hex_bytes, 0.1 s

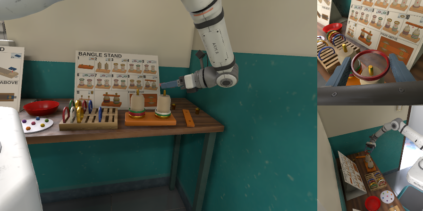R 50 134 684, -82 31 48, 51 1 86, 67. Base. Camera 302, 2 32 95, 100 -7 0

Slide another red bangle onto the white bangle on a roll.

7C37FF82C8008008006D2800800800
